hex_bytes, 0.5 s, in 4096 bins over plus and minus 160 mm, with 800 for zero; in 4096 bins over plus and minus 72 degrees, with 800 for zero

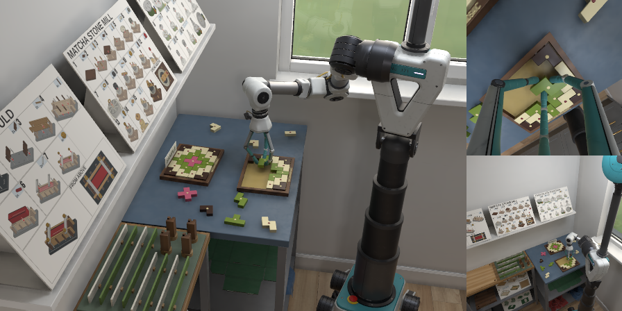R 112 1279 1901, 7 100 -2, 99 -6 15, 27, tips 0 -20 199, 18 10 199, -18 10 199. Base. Camera 2198, 0 55 83, 100 0 0

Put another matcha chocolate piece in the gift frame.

80B7F58AE800800800EE1800800800800800800800800800800800800
